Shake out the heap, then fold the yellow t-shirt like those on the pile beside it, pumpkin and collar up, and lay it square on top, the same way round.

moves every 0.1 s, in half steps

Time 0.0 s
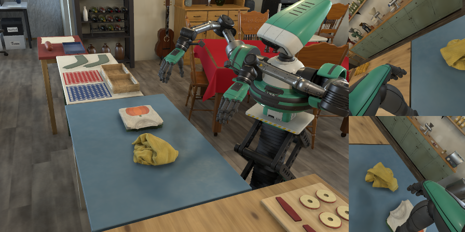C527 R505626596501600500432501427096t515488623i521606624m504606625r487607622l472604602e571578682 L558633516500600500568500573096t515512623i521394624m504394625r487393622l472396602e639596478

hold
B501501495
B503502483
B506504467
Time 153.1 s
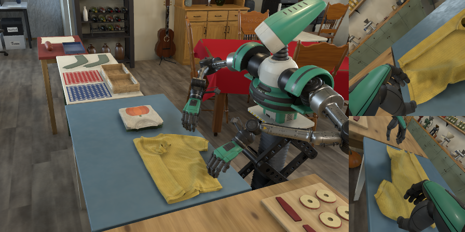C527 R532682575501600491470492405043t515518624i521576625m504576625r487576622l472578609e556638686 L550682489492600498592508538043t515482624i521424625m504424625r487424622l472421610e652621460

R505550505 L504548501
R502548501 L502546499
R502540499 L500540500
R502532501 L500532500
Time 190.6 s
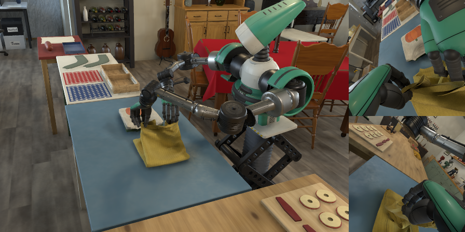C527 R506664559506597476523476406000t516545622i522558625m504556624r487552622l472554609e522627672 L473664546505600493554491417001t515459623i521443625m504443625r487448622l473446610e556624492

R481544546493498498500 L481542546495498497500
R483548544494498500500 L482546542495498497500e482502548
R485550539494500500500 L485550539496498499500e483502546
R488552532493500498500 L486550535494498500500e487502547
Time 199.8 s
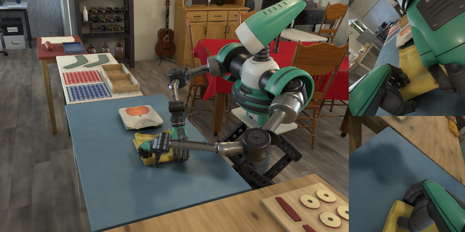C527 R517693532495598518529519406042t515518624i521575625m504575625r487576622l472578610e510638629 L484693520492598516547518414041t515482624i521426625m504425625r487424622l473422609e577640474

R500502500
L501502502
R500502500 L500502500
L500502500
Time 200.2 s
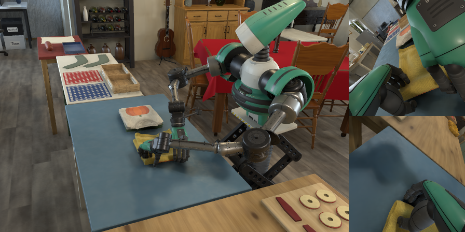C527 R517694532495598518529519406042t515518624i521575625m504575625r487576622l472578610e510638629 L484694521492598516547518414041t515482624i521426625m504425625r487424622l473422609e577640474

R500502500
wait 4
R501500502
R499502502 L500502500
hold
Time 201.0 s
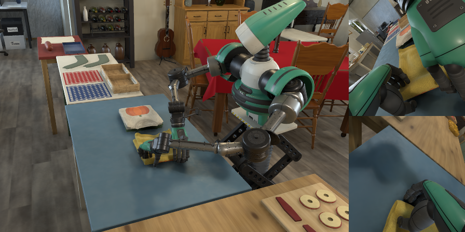C527 R517694532494598518529519406042t515518624i521575625m504575625r487576622l472578610e510638629 L484694521492598516547518414041t515482624i521426625m504425625r487424622l473422609e577640474

Lm499500501
R500502500
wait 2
Rt501502500i500498500m500498500r500497500l500499500 L500502500t500498500i500502500m501501499r500502500l500502500
Rt501504500m500499500r500494500l500494500 Lt500497500i500501500m501502499r500506500l500506500
Rt501511498i500495499m500498499 Lt500491499i500504499m501503499r500507500l500507500
Rt501518496i500491499m500496499r500496500l500495500 Lt501485497i500507499m500505499
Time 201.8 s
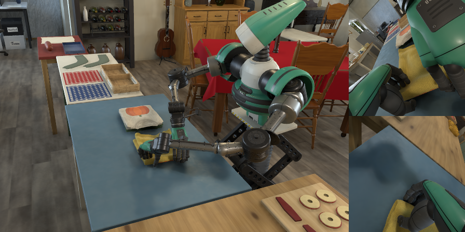C527 R517694532495598518529519406038t515520624i521574625m504574625r487572622l472574610e510638629 L484694521492598516547518413038t515480624i521427625m504427625r487428622l473426609e577640474

Rt501519495i499491498m500495499r500497500 Lt501485497i500508499m500505499r500503500l500503500
Rt501514497i499493499m500495500r500497500l500497500 L500500500t501487497i500508499m500506499r500503500l500503500
Rt501506499m500496500r500496500l500496500 Lt500493499i500506499m500505500r500504500l500504500
R500502500t500499501i500498500r500496500l500496500 L500502500t500500501i500503500r500504500l500504500
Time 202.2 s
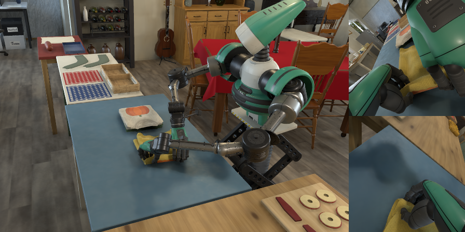C527 R517694532495598518529519406014t516537621i520565624m504568624r487567622l472569610e510638629 L484694521492598517547518413014t516463621i521435624m504433624r487434622l472432609e577640474

Rt500497502i500499501r500496500l500496500 Lt499504501i500501500r500504500l500504500
Rt500496502i501500501 Lt499504501m500502500r500504500l500504500
Rt500496502m500499501r500497499l500497500 Lt499504501
Lt500504502i500500501
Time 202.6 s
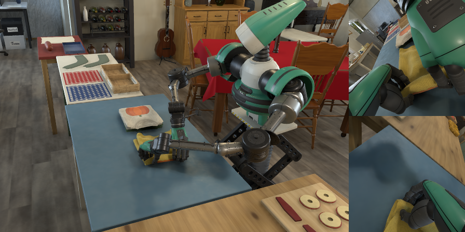C527 R517694532494598518529519406018t516533623i521565625m504566625r487563622l472565610e510638629 L484694521492598517547519414018t515468623i521436624m504435625r487438622l472437609e577641474

Rt500497501r500498500l500498500 Lt500503501i500499501
Rt499496501i500501500r501500500l500501500 Lt500503501i500499501m500500501r500499500l500499500
Rt499494501i500502500m500502500r500504500l500505500 Lt500503500i500497500m500498500r500495500l500495500
Rt499493501i500504500m500503500r500507500l500507500 Lt500504500i500496500m500497500r500492500l500492500
Rt500493501l500506500 Lm500497500l500493500
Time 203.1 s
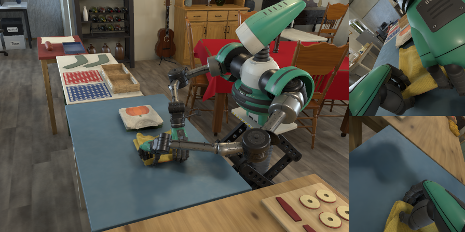C527 R517694532494598518529519406023t515529624i521567625m504568625r487566622l472568610e510638629 L484694521492598517547519414025t515473624i521434625m504433625r487434622l473432609e577641474

Rt500494501 Lt500502501i500497501m500497501
Rt500498500i500500501m500498500r500499500l500499500 Lt500500501i500500501m500500501r500501500l500501500
R500502500t500504500m500499500r500495500l500495500 Lt500494499i500502500m500501500r500505500l500505500
Rt501510498i500498499m500498499 Lt501486497i500507498m500504499r500506500l500506500
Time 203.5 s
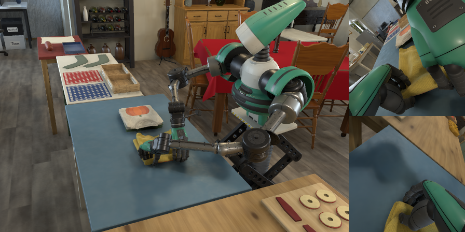C527 R517694532494598518529519406025t515527624i521568625m504568625r487566622l472568610e510638629 L484694521492598516547518414023t515471624i521433625m504432625r487434622l472432609e577640474

Rt500500501i500499500m500499500r500501500l500500499 Lt501485496i500508498m500504499r500505500l500505500
Rt500499500i500498500m500498500r500501500l500501500
Rt500503499m500499500r500498500l500498500 L500502500t501491497i500506498m500504499r500502500l500502500
Rt501513496i499494498m500497499r500495500l500496500 Lt500494498r500502500l500502500
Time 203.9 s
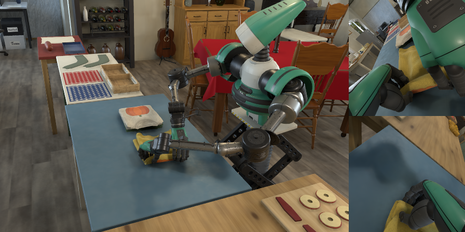C527 R517694532494598518529519406021t515530624i521566625m504566625r487565622l472567609e510638629 L484694521492598517547519414009t516461621i521438624m504435624r487438622l472436609e577641474

Rt501517495i499492498m500496499 Lt500496499i500504499
Rt501516495 L499502498500500500500
Rt502513496i500494499m500497499l500499500 Lt501492497i499506499m500504499r500501500
Rt502511496i500494498m500497499r500498500l500498500 Lt501490496i499507498r500502500l500501500
Lt501490497m500504499
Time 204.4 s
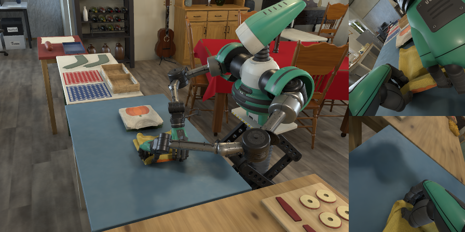C527 R517694533494598518529519406007t515540622i521560624m504562624r487561622l472563609e510638629 L484694521491598517547519414007t516460621i520438624m504437624r487439622l473438609e577641474

Rt502511496i500494498m500497499r500498500l500498500 Li500507498m500504499
Ll500501500
Lt501490496i500508498m500505499r500502499
Ll500501500
Rm500497500r500499500 Ll500501500
hold
Rt501512496i500494499 Li500509498m500505499l500501500
Rr500499499l500499500 Lr501502500
Ri500493498m500497499r500498499 Lt501489496
Rt502513496i499492498m500496499l500498500 Lt501488496m500505498r500502500l500501500
Li499509497r500502500
Lm500506499l500501500
R500502500t502514495i500491498m500496499r500498500l500499500 L502502499l500501500
